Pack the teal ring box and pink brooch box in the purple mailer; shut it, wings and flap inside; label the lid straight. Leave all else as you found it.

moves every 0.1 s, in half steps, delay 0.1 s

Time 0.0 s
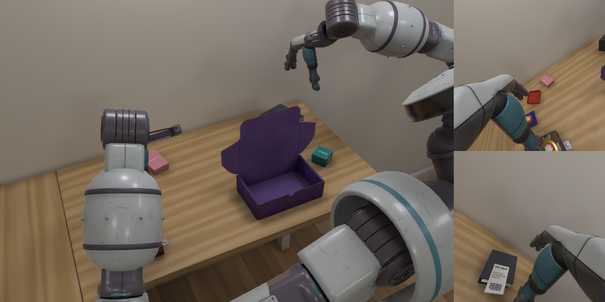C540 R555671546500600500456500590119t521486652i530630654m506630655e676652535 L440675442500600501544501410119t521513652i530370654m506370654e456693330

hold
Li499500500m500502500
Li497500500m500524498
Li494500500m500554482
Li493500499m502567454
Lm503550448
Lm502523462
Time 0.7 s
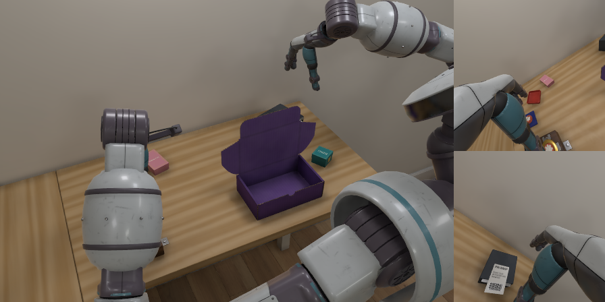C540 R555671546500600500456500590119t521486652i530630654m506630655e676652535 L440675442500600501544501410087t521514652i523373654m507440614e456693330

Lm501506484
Lm500502492
Lm500500494
Ri499500500m500498500
Ri497500500m500476498
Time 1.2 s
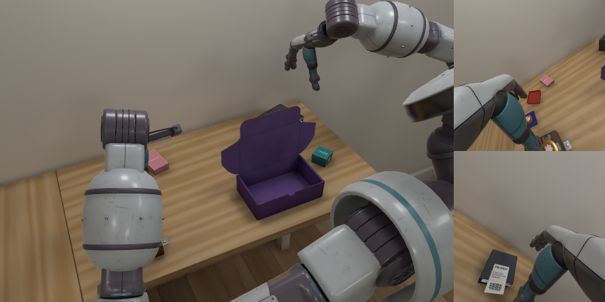C540 R555671546500600500456500590119t521486652i530630654m506630654e676652535 L440675442500600501544501410083t521514652i522375654m508445594e456693330

Ri494500500m501446482
Ri493500499m502432454
Rm502450448
Rm502477461
hold
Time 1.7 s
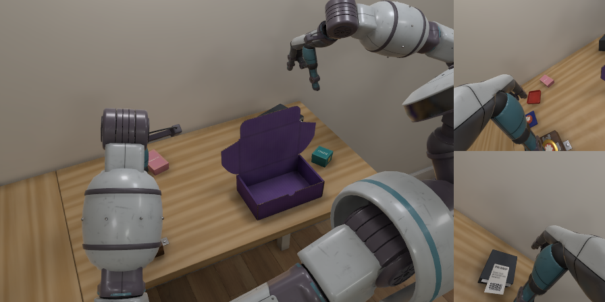C540 R555671546500600500456500590084t521486652i522626654m508556602e676652535 L440675442500600501544501410083t521514652i522375654m508445593e456693330

Rm501498492
Rm500500494
R500496500 L500496500
R500486500e491514501 L500488500e500484496
R501474498e483518499 L501476498e500470494
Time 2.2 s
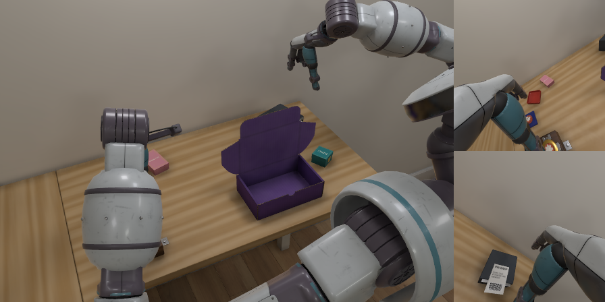C540 R555669546500600500456500590084t521486652i522625654m508554593e676652535 L440674442500600501544501410083t521514652i522375654m508445593e456692330

R501464498e482508497 L501464498e501458492
R500456500e483496495 L501456498e501450492
R500448500502500501500e483488495 L500446500502500501500e499442493
R500446500e483484495 L500446500e496442494
R500456500e484482496 L500456500e498450495
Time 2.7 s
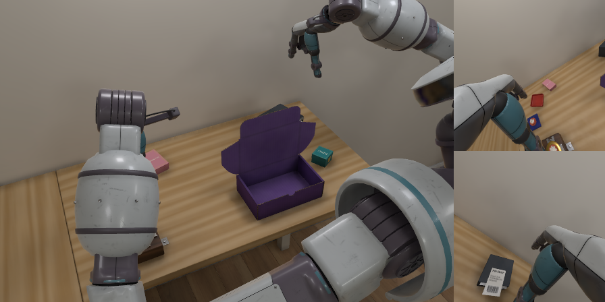C540 R555657546499600500456499590084t521486652i522625654m508554593e671651534 L441662442500600501544501410083t521514652i522375654m508445593e456678328

R498464499e489480495 L500462500e499460497
R500468500e493478495 L500468500e501466498
R500466500e493478495 L500466500e501464498
R500464500e492476494 L500464500e501460498
R500460500e490474493 L500460500e501456498
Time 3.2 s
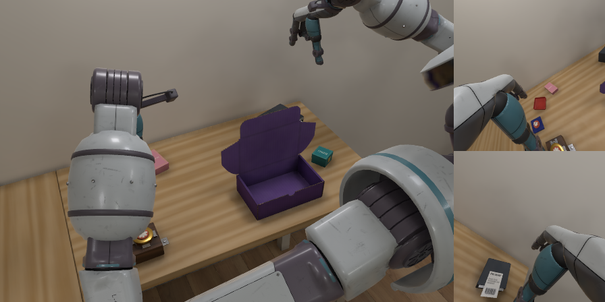C540 R555647546500600500456499590084t521486652i522625654m508554593e669646532 L441652442500600502544501410083t521514652i522375654m508445593e456667327

R500454500e490470493 L500456500e502452496
R500456500e492470494 L500454500e500450496
R500458500e492472494 L500458500e500454496
R500464500e494474493 L500464500e502460496
R500458500e492470492 L500460500e502456496
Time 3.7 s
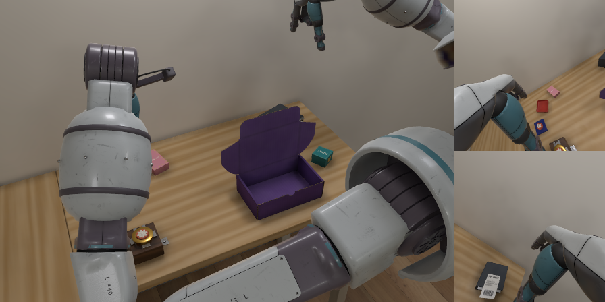C540 R555635546500600501456499590084t521486652i522625654m508554593e667638531 L441641442500600501544501410083t521514652i522375654m508445593e456655326

R500458500e492472492 L500458500e502456496
R500460500e493472491 L500460500e502456496
R500460500e491472490 L500460500e502454494
R500462500e492474488 L500460500e503452493
R500466500e493476486 L500464500e505454493
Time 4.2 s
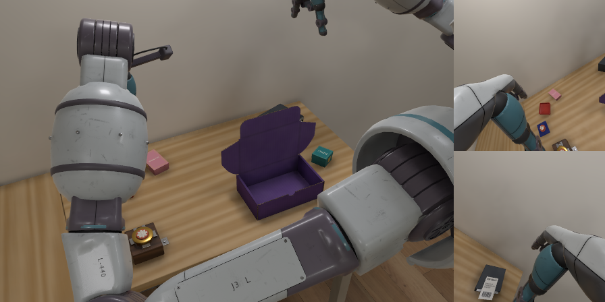C540 R555624546500600501456499590084t521486652i522625654m508554593e665631528 L441630442500600502544501410083t521514652i522375654m508445593e456642325

R500476500e496480483 L500474500e507462494
R499488502e491494485 L499484502500500500500e505472493
R499502502499500497500e489514491 L499500502498500499500
R499508502
R497500501500500500500
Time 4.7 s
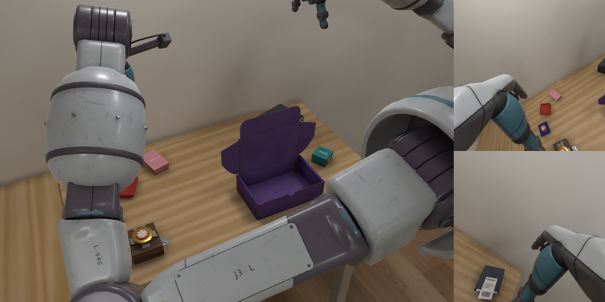C540 R555622546501600500456501590084t521486652i522625654m508554593e663630525 L440627442500600500544500410083t521514652i522375654m508445593e457636323

hold
hold
hold
B496503500
B489508499
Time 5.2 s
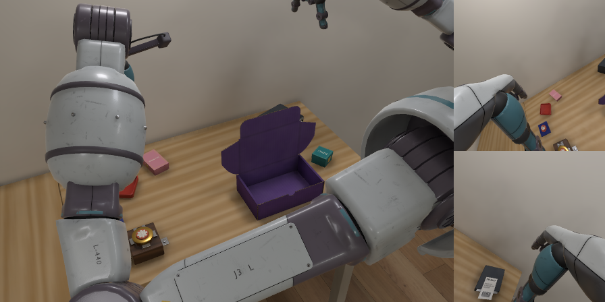C540 R555622546500600500456500590084t521486652i522625654m508554593e663630525 L440626442500600500544500410083t521514652i522375654m508445593e457636323

B480515498
B472521497
B464526497
B459530496
B455534495
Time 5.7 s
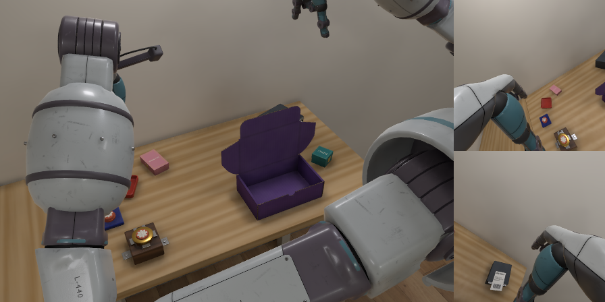C540 R553622527500600500457500590084t521486652i522625654m508554593e661630505 L438626424500600500543500410083t521514652i522375654m508445593e453635305

L500500500 B453535495
B452536495
B453535496
B455533496
B459530496
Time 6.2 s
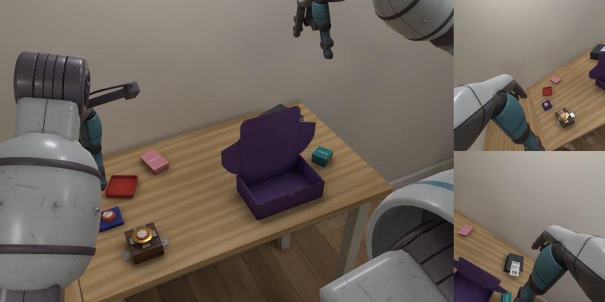C540 R550622497500600500459500591084t521486652i522625654m508554593e657630474 L432626396500600501541501409083t521514652i522375654m508445593e446636278

B465526496
B472521497
B480515498
B488508499
hold
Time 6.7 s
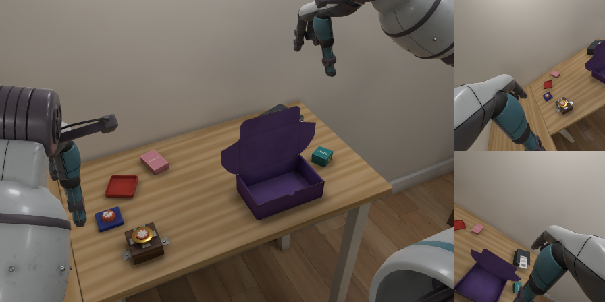C540 R548621481500600500460500592084t521486652i522625654m508554593e655630457 L429626381500600501541501409083t521514652i522375654m508445593e442636263

hold
hold
hold
hold
hold
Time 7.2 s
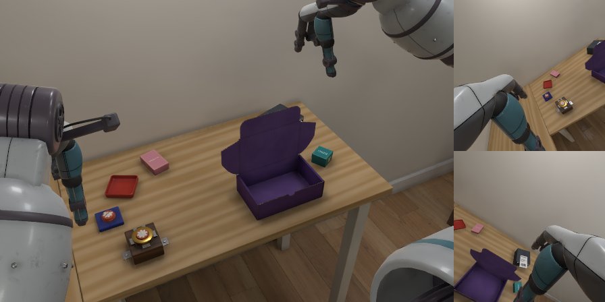C540 R548622482500600500460500592084t521486652i522625654m508554593e655630457 L430626382500600501541500409083t521514652i522375654m508445593e442636263

hold
hold
hold
hold
R503514503500496500500t500501500i499499500e520492500 L501514524500498500500t500498501i499498500
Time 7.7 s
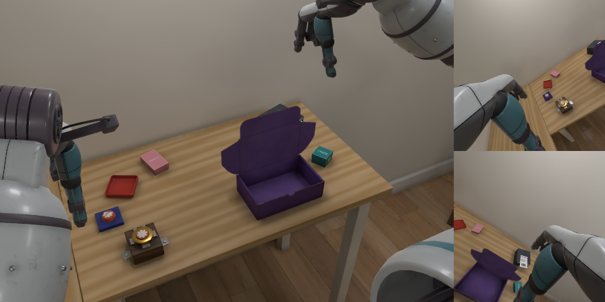C540 R548622482500600500460500592084t521486652i522625654m508554593e655630457 L430626382500600501541500409083t521514652i522375654m508445593e442636263

R507528509498494499500t500504501i499495500e539486501 L503528549
R513534516498494499500t500507501i500492500e538496498 L505534561500498500500
R513534516498494499500t500510501i500493499 L504534562502496501500i500499500e489490532
R511530515500494500500t500511501i500494499 L501534564502496501500e493546562
R510544517498492499500t500511500i500494499 L501544574502496501500e497576590
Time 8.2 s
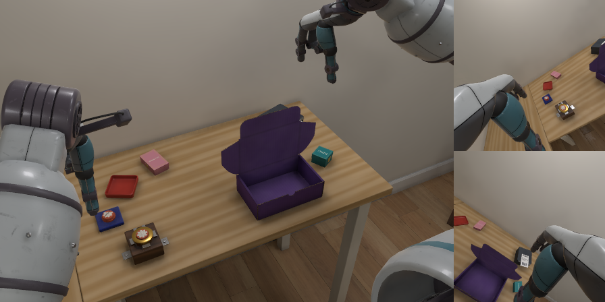C540 R551630485502600499455502589067t522497653i522614655m508554593e663631456 L431635396500600500543500410082t522511653i521372653m508445593e439632270

R512556523498490499500t500510500i500497500 L503550590502496501500
R519566527498488499500t500504500i500496500 L506554598500494500500
R521564526498488499500t500504500 L507552601499494502500
R520562524498488499500t500504500i500495500 L508552599501494503500
R518562523498488499500t499500500i499500500e536524487 L507556596501494503500
